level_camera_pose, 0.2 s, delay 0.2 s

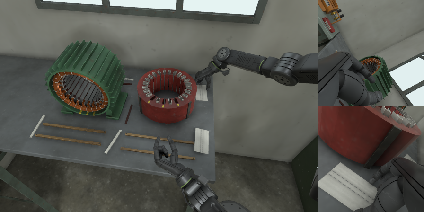R 213 730 773, -1 98 -17, -100 -1 4, 36, tips 13 4 104, 12 67 106, 5 37 63, -9 34 55, -18 33 50. L 14 553 353, -9 -36 93, 99 0 10, 9, tips 12 -24 104, 13 -54 105, 5 -37 62, -8 -33 56, -18 -33 50. Base. Camera 742, 0 75 67, 100 0 0
R553682443499598483400499504036t500500500i500500500m500500500r500500500l500500500 L504638338491464593599500510009t500500500i500500500m500500500r500500500l500500500 B500500500

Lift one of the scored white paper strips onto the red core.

R554683443499598483400500504031i501491500r500500501 L504638338491464593600500510010
